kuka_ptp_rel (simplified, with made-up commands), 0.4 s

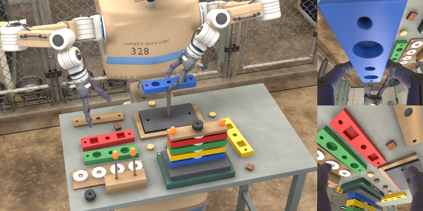R joints 126 65 -100 132 -72 18 18, 348 -271 993, 23 33 -91, -82 57 0, 126, tips 0 -74 146, 0 74 147. L joints 123 27 -95 118 -46 22 18, 320 5 1055, -1 -59 -81, 100 0 0, 43, tips 0 30 145, 0 -30 146. Torso joints 447. Base. Camera 1748 -357 2168, -75 17 -64, 22 97 -1

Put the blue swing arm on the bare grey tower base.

R: PTP_REL {A1 -0.05, A2 -0.04, A3 -0.03, A4 -0.09, A5 0.02, A6 -0.02, A7 -0.06}
L: PTP_REL {A1 -3.40, A2 -0.16, A3 -2.03, A4 1.61, A5 1.10, A6 -4.54, A7 -1.69}
L: GRIP(28.1)
